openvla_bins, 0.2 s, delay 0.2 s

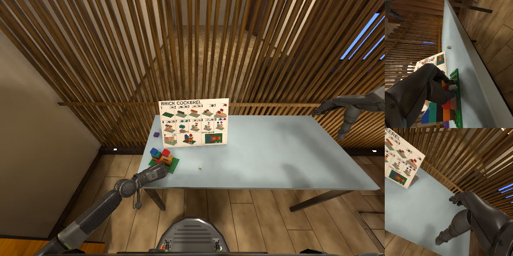R 468 -16 444, 0 69 73, 0 -73 69, 96, tips 15 -12 123, 21 106 124, 4 106 125, -13 107 122, -28 104 102. L -163 225 717, 4 -6 100, -97 22 6, 4, tips 16 -34 124, 16 -59 125, 6 -45 63, -10 -43 56, -22 -42 51. Base. Head 0 46. Camera 706, 0 -69 -73

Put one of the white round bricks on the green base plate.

128 128 128 128 128 128 255 128 128 128 128 128 128 128 128 128 128 128 128 128 128 128 129 128 129 122 120 133 0 128 126 127 128 130 127 128 128 128 128 128 128 128 128 128 128 128 128 128 128
